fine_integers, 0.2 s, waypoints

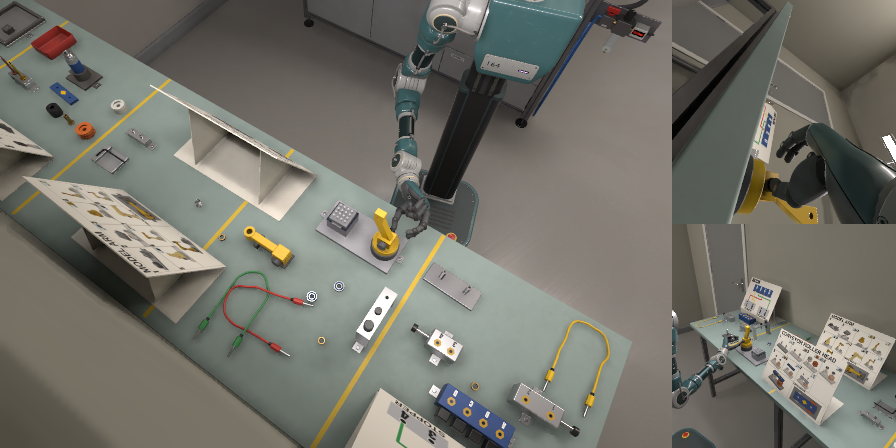R 518 -117 81, 96 -28 1, 27 92 27, 29, tips 15 25 124, 24 69 125, 6 70 125, -10 40 66, -21 39 59. Base. Camera 1037 -130 1076, -43 -14 -89, -33 94 0
51766,-11674,8129,4327,14959,-87,2947,1485,2470,12413,2371,6864,12539,596,6971,12505,-987,4030,6591,-2130,3912,5918,0,0,0

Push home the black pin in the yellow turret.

51831,-11752,8144,4303,14948,-78,3310,1491,2105,12422,2370,7223,12541,598,7268,12507,-991,4038,6607,-2112,3925,5850,12,-4,3
